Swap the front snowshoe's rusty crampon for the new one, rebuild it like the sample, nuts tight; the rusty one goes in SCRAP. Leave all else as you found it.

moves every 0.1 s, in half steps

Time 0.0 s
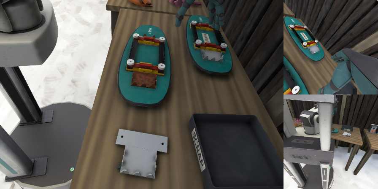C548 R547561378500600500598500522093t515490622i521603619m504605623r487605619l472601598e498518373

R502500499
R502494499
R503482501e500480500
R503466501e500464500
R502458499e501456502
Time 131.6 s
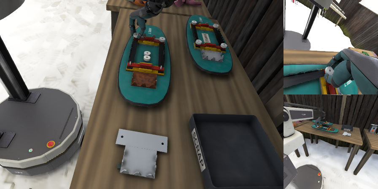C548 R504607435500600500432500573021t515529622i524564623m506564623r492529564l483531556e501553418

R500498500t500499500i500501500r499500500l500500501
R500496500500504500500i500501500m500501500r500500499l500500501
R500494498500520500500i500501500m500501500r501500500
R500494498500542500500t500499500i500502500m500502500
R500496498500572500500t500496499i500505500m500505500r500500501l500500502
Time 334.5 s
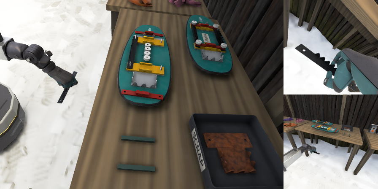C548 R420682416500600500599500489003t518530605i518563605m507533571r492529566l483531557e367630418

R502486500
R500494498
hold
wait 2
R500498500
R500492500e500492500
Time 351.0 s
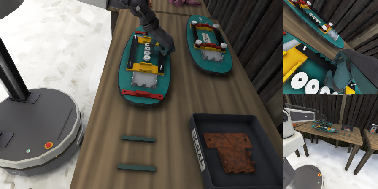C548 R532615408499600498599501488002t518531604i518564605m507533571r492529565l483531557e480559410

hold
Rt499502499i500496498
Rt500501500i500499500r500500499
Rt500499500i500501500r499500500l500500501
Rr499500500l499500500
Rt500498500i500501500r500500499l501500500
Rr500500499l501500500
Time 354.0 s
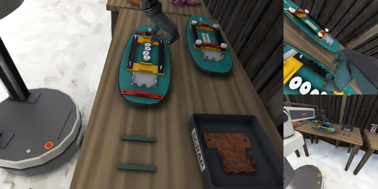C548 R532601408499600498599501488015t517525605i517572606m506536588r491531578l481532570e479547410

Rt501478517i502524514m498536533
Rt499472514i506526508m500556530
Rt498477506i505516502m502552516
Rt499486501i505509499m502535503
Ri502503499
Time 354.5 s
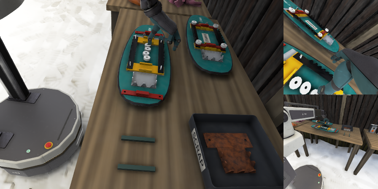C548 R532601408499600498599501488093t517493622i523602620m506599624r491531578l481532570e479547410

Rt498497500
R500500500500502500500t498502500i500499501m500499500
R500500508500510500500t498506500i500495502m500494500
R496500521502522500500t499509500i500492502m500491500
R490500541502540500500t500510500i500491503m500490500
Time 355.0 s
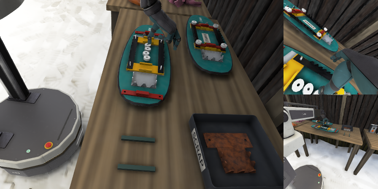C548 R531601410499600498598501480088t515496622i524598621m506599623r491531578l481532570e479547414

R486500562500558500500t500510500i500491502m500489500
R482500575500570500500t500511500i500493502m500489500
R481500581500578500500t500510500i500492501m500489500
R482500583500580500500t500508500i500491501m500489500
R482498585500580500500t500506500i500489500m500489500
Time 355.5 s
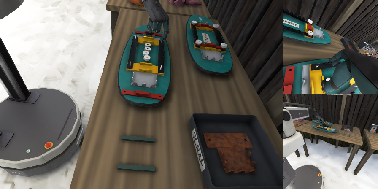C548 R526601430499600500565501424057t515511622i524585623m506582623r491531578l481532570e481547445

R480498585500580500500t500505500i500491500m500489500
R480502584500578500500t500506500i500493500m500494500
R483508577500572500500t500507500i500493500m500494500
R486516564500562502500t500507500i500492500
R493526536501538504500t500507500
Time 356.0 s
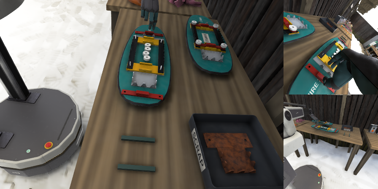C548 R521602452501600499501499400035t515521623i524572623m506570623r491531578l481532570e493549471

R498530513t500500499i500496499m500498499
R500520500502502502500t500505498i500496499m500496499r500499497l501500499
Rt500503500i500501500m501500500r500501500l501500501
Rt500503500i500499500m500499500r500500499l501500501
Rt500506499i500497500m500498499r500499497l501500498
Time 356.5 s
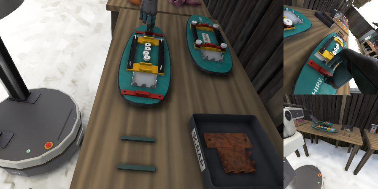C548 R520607453500600500495500400027t515526622i524568623m507567623r491532578l482532570e495552473

R502502500t500501500i500501500m500501500r500499500l500500501
R502512500r500500501
R502522500
R502522498
R502518498t500499500
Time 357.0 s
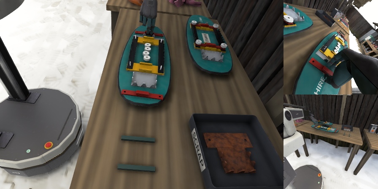C548 R520610454500600500495500400026t515527622i524569623m507568623r491531578l482532570e495556473

R500512498
hold
hold
hold
Rt500503500i500497500m500497500
Rt500504500i500496500m500496500
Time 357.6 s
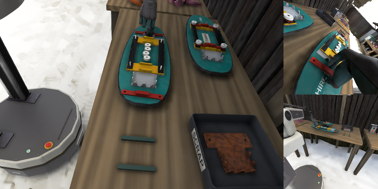C548 R520612454500600500495500400026t515527622i524568623m507568623r491531578l482532570e495557473

Rt500504500i500495500m500496500
Rt500504500i500495500m500496500
Rt500504500i500495499m500496500
Ri500495499m500496500
Rt500504500m500496500
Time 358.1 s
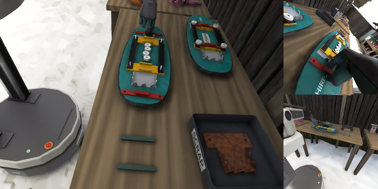C548 R520612454500600500495500400013t515533622i524560622m507561623r491531578l482532570e495557473

Rt500499500i500503500m500495500
Rt500502500i500503501m500499500
Rt500507497i499500500m499498498r500499497l501500499
Rt501512496i499496500m499497498r500499496l502499496
Rt501510496m499495497r500499496
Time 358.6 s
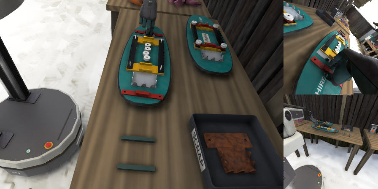C548 R520612454500600500495500400010t516536621i523562623m506560623r492531576l483531568e495557473

Ri500496499m500494498r500499496l502499496
Rt500508498i500495499m500493498r500499496l502499496
R502496498r500499496l501499496
R502492498r500499496l501499496
R502486498t500509497m500495498r500499496
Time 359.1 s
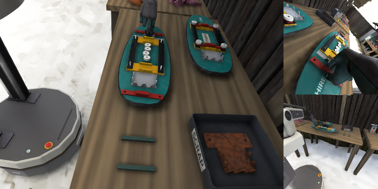C548 R520611453500600500495500400010t516534622i524560622m506559623r492529571l484530561e495556473

R500482498t500510496i499498499r500499496l501500498
R500484498r500499496l500501498
hold
Rt500509497i500497499m499494497r500500496l500501499
hold
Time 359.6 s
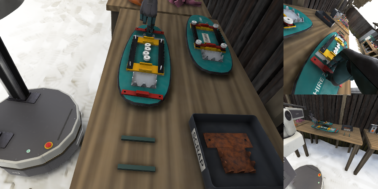C548 R520608453500600500495500400010t516535621i523561622m506559623r492528567l483530558e495554473

Rr500500497l500501499
R500492498
R500478498
R499466484500498500500r500501498
R498458458500496500500
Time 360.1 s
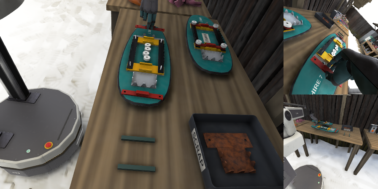C548 R520603451500600500496500400010t516535621i524561622m506559623r492528565l483531557e495550472

R497466431498494500500
R495486411496492501500
R493506424
R496520458
R501520484498498500500
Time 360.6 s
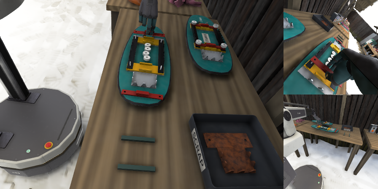C548 R519602435499600498501498400010t516535621i524561622m506559623r492529564l483531557e491549457

R501510496
hold
hold
hold
R502502498
R504504497498502502500
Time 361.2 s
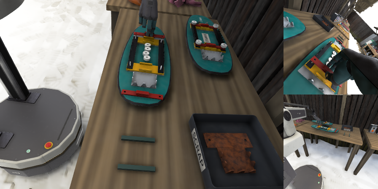C548 R519603434499600498501498400010t516535621i524561622m506559623r492529564l483531557e491550457

R503506495
R501508496
R500506498
R500506502
R502506500
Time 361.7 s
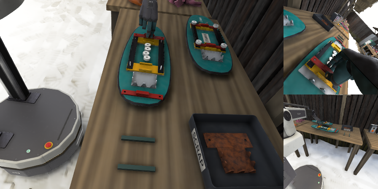C548 R519605435498600497500497400010t516535621i524561622m506559623r492529564l483531557e492552457

R502504498
hold
R500502498
hold
hold
